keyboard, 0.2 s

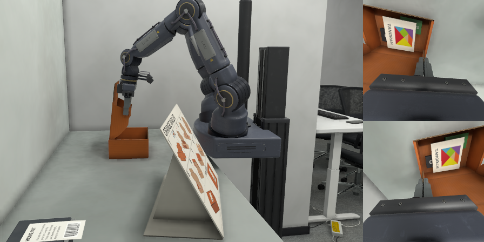R -254 222 1577, -12 99 -1, 2 -1 -100, 2. L -231 223 1359, -12 99 -2, 19 1 -98, 2. Base. Camera 422, 0 19 98, 100 -1 0

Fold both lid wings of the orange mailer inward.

R> d15 f12 w3 k1 j7 x2 L> d15 f12 w1 k1 j7 x1
